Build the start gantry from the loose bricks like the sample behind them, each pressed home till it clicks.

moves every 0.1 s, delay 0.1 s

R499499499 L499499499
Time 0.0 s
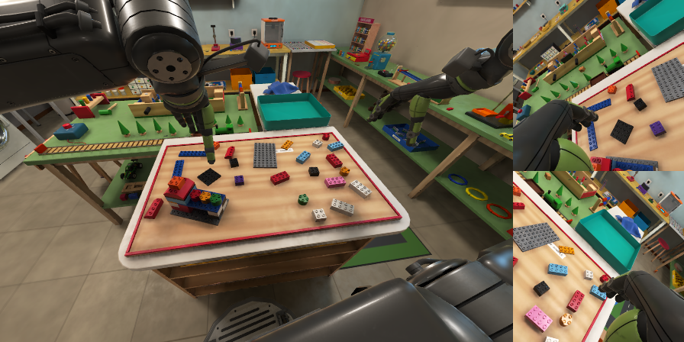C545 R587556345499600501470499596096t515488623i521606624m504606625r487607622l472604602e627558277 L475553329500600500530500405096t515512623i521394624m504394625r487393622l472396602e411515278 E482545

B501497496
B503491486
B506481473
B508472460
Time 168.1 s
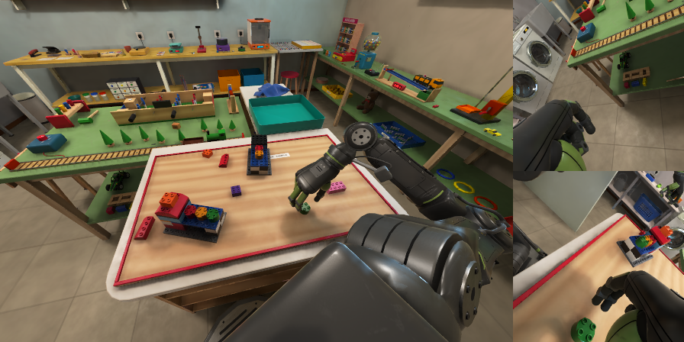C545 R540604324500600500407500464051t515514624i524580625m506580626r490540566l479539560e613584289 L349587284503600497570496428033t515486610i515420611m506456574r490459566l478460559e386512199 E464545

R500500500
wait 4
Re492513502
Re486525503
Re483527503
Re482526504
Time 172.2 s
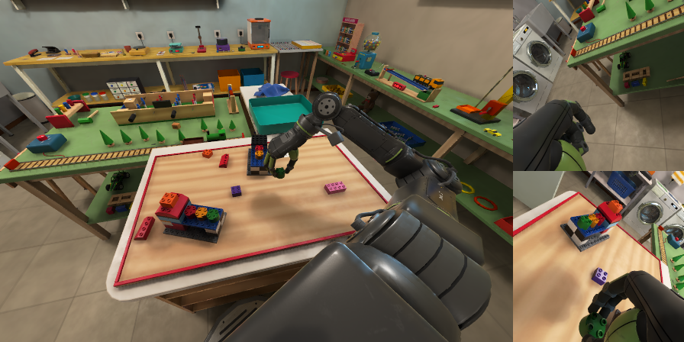C545 R520593347501600500401501486024t516526624i524564625m506566625r490542556l478541551e602572316 L349587284503600497570496428033t515486610i515420611m506456574r490459566l478460559e386511199 E464545

R478492525501506501500e468520522
R476495525500507500500
R476497525501507500500
R482503519501506500500
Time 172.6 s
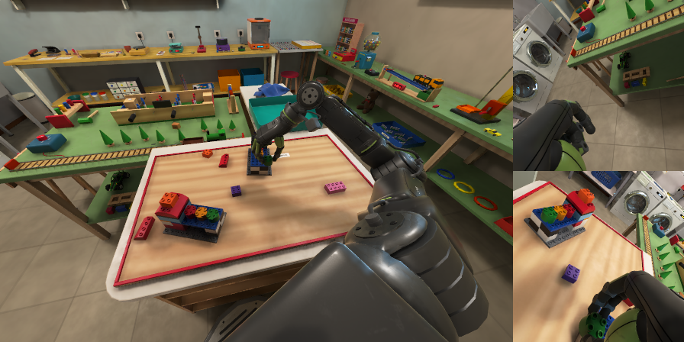C545 R511590359500600500400500496024t516526624i524564625m506566625r490543556l478542551e590576326 L349587284503600497570496428033t515486610i515420611m506456574r490459566l478460559e386511199 E464545

R490510511501504500500
R496512504
R499509500
R500505499
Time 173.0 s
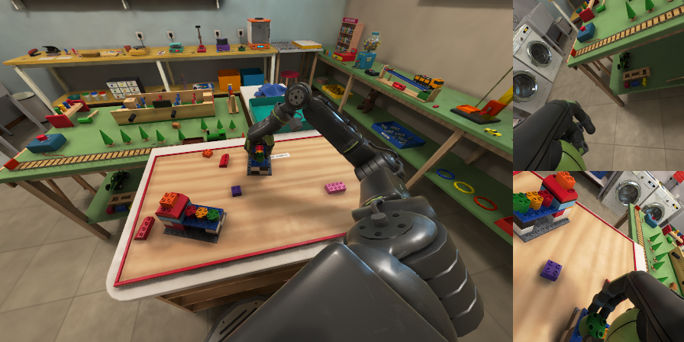C545 R506594365501600501400501503024t516526624i524564625m506566625r489543556l478542551e584579328 L350587284503600497570496428033t515486610i515420611m506456574r490459566l478460559e386511199 E464545

hold
hold
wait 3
R501498499
R501498498
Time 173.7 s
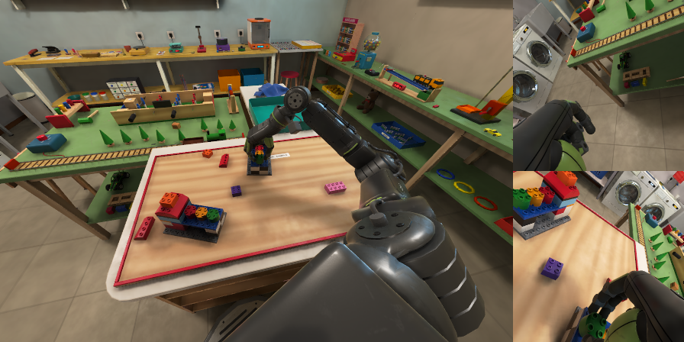C545 R506595365500600501400500503024t516526624i524564625m506566625r489543556l478542551e584580328 L349587284503600497570496428033t515486610i515420611m506456574r490459566l478460559e386511199 E464545

hold
R501499499
hold
hold
R500502502
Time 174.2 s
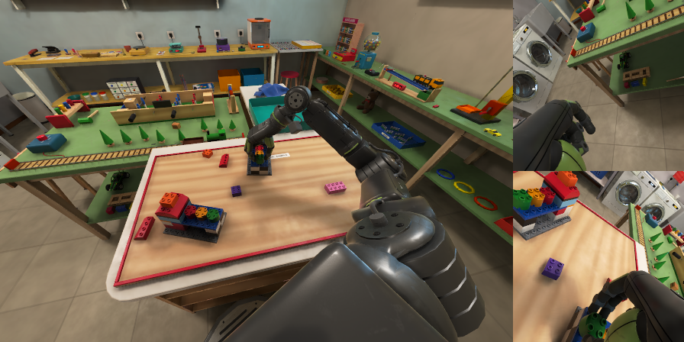C545 R506595365500600501400500502024t516526624i524564625m506566625r489543556l478542551e584580328 L349587284503600497570496428033t515486610i515420611m506456574r490459566l478460559e386511199 E464545

R500505504501500499500
R500505503
R500502501
R500503500
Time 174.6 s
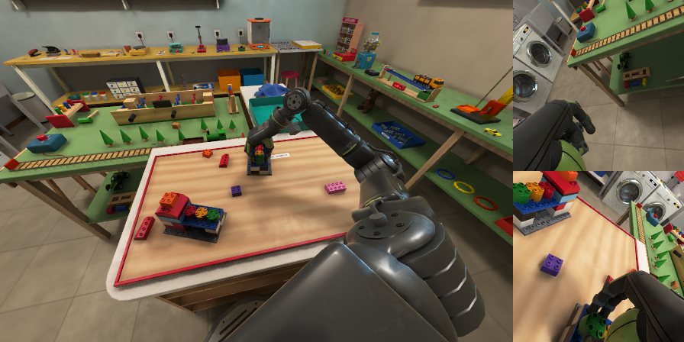C545 R506597366501600502400501502024t516526624i524564625m506566625r489543556l478542551e584580328 L349587284503600497570496428033t515486610i515420611m506456574r490459566l478460559e386511199 E464545

R500506499
R500505499
hold
hold
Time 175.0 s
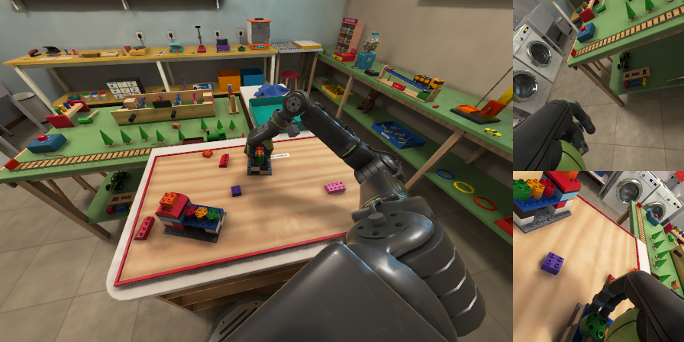C545 R506598366501600502400501502024t515526624i524564625m506566625r489543556l478542551e584581328 L349587284503600497570496428033t515486610i515420611m506456574r490459566l478460559e386512199 E464545

R502508499
R502514498499499499500t503528490i497488496m500487495
R503517498498499498500t504533488i497486496m500486494
R503521498t503532488m500485494
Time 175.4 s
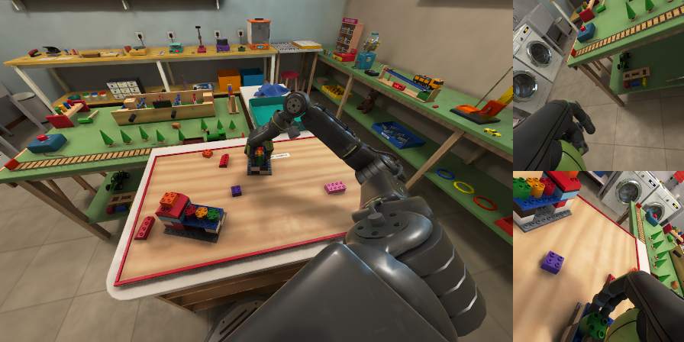C545 R506599367501600503400501502023t515526624i524564625m506565625r489543556l478542551e584581328 L349587285503600497570496428033t515486610i515420611m506456574r490459566l478460559e386512200 E464545

R503521498498500497500t504532488i498485495
hold
hold
hold
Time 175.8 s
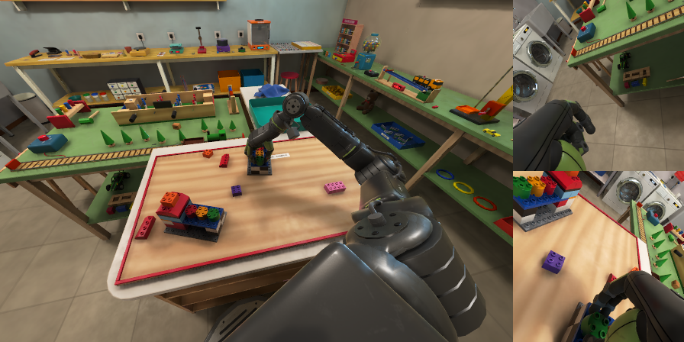C545 R506599367501600503400501503023t514526624i523563624m506565624r489543556l478542551e584581329 L349587285503600497570496428033t515486610i515420611m506456574r490459566l478460559e386512200 E464545

R502508499498499499500t503525492i499489497m500489496
R500498500499499500500t501509498i500496499m500496499
R500497500t500499500i500501500m500501500
R500496500t499497500i499503500m500503500
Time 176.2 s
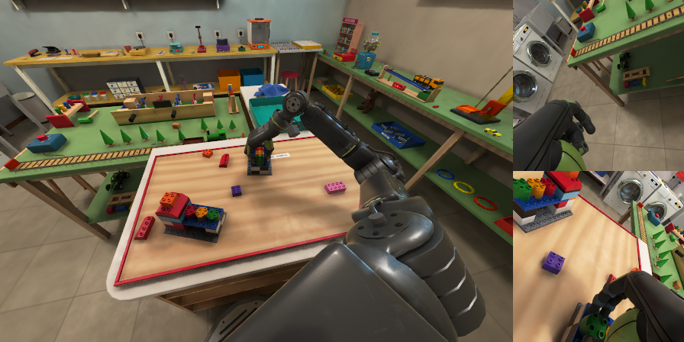C545 R506599366502600502400501502025t515525624i524564625m506566625r489543556l478542551e584581328 L350587284503600497570496428033t515486610i515420611m506456574r490459566l478460559e386511199 E464545

R501490499t499496500i499505500m500505500
R498481497501502500500t500484500i500518500m500517500r500498504l500499502
R486472489500508500500t500474499i500529500m500528500r500499503l501498505
R471468480500516500500t501478500i500524500m500522500r500498507l500499504
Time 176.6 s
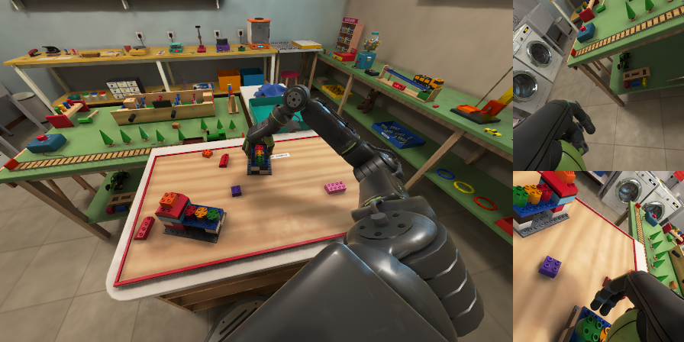C545 R505594366502600502400501505047t514515625i523577625m506578625r490542558l478541552e583580329 L349587284503600497570496428033t515486610i515420611m506456574r490459566l478460559e386511199 E464545

R459472470500523500500t500488500i500513500r500500504
R450477464500527501500t500497500r500500504l501499503
R446481461500529501500r500500502l501499503
R446483461499529501500r500500502l501499503e437492519
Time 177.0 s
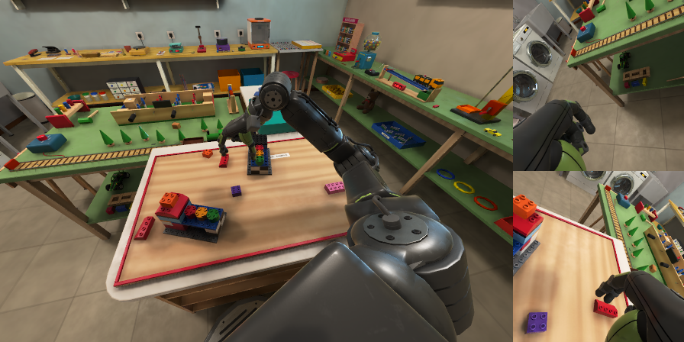C545 R486583353501600501408501538082t515498624i523596625m506595625r490541563l478539557e571579335 L349587284503600497570496428033t515486610i515420611m506456574r490459566l478460559e386511199 E464545

R446485460499529501500r500500502e436476518
R446486460500529501500e436459515
R446488461500530501500r500499501e430451507
R446489461500530501500l500500501e426449497
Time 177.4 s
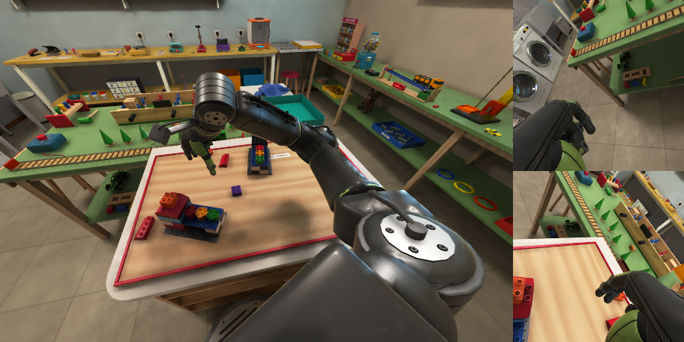C545 R462577336501600500432501573082t515498624i523596625m506595625r490541565l479539559e544569343 L350587284503600497570496428033t515486610i515420611m506456574r490459566l478460559e386511199 E464545

R446492460500529501500e427447486 Le499502500
R447496460500529501500e430447475
R447503461500530501500e431452463
R450513463500528501500e436463455
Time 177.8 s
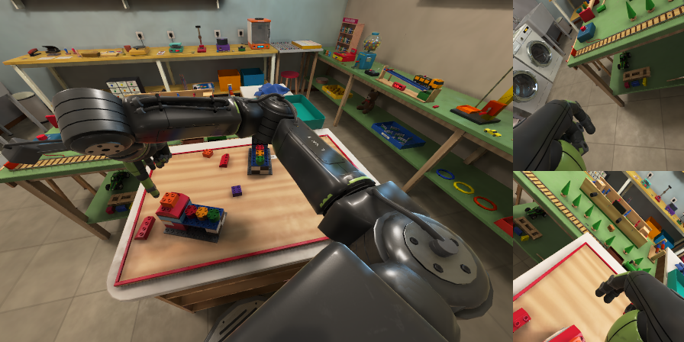C545 R438575319500600499470501595082t515498624i523596625m506595625r490540566l478539560e512546338 L350587284503600497570496429033t515486610i515420611m506456574r490459566l478460559e386512199 E464545

R462528471500523501500e452479460
R477541482500517502500e468498472
R490544492500509502500e484514488
R499542498
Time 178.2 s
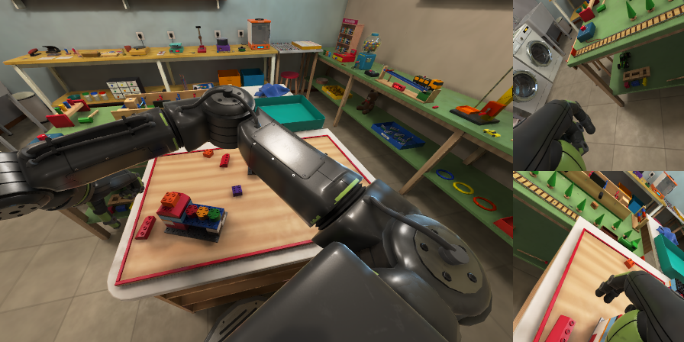C545 R424589309500600500500500600082t515498624i523596625m506595625r490540566l478539560e491536323 L350588285503600497570496428033t515486610i515420611m506456574r490459566l478460559e387512199 E464545

R502535500
R501527499e498521501
R501517499
R501510499
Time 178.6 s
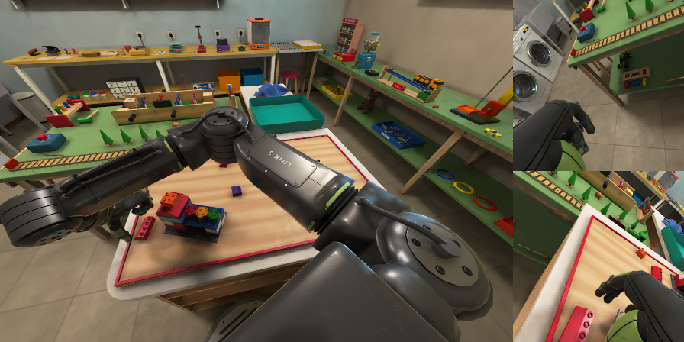C545 R423603309499600499501501600082t515498624i523596625m506595625r490540566l478539560e489545322 L350587284503600497570496428033t515486610i515420611m506456574r490459566l478460559e387512199 E464545

hold
R502500500
hold
hold
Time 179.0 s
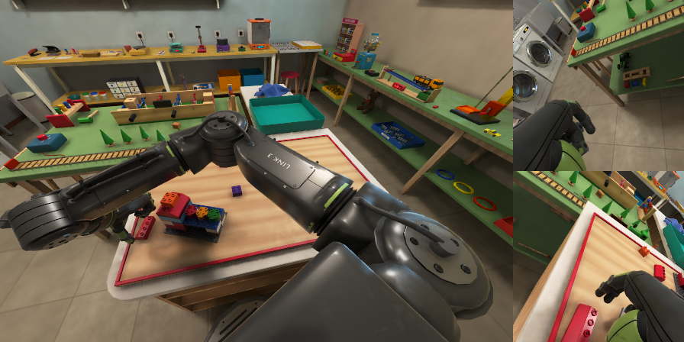C545 R423605309499600499501501600082t515498624i523596625m506595625r490540566l478539560e489548322 L350588284503600497570496428033t515486610i515420611m506456574r490459566l478460559e387512199 E464545

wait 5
R501510502t500506500i500495500m500495500
R500520503
R500519502t500506500m500495500
R501511500t500505500i500495500m501495500e498512498
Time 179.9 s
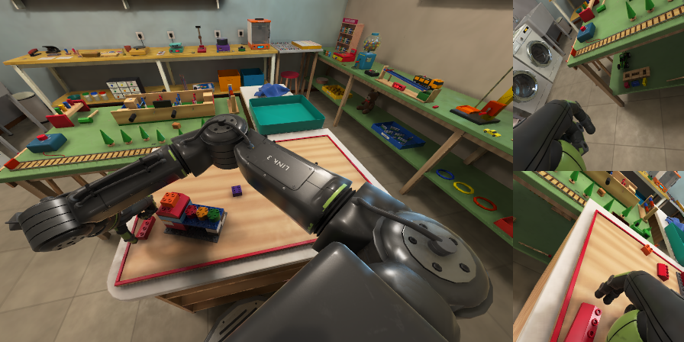C545 R423609310499600499501501600074t515502624i523592625m506591625r490540566l478539560e489550322 L350587284503600497570496428033t515486610i515420611m506456574r490459566l478460559e386512199 E464545

R501504499t500505500m501495500e499509499
Rt500505500i500495500m500495500
Rt500505500i500495500m500495500
Rt500505500i500495500m500495500
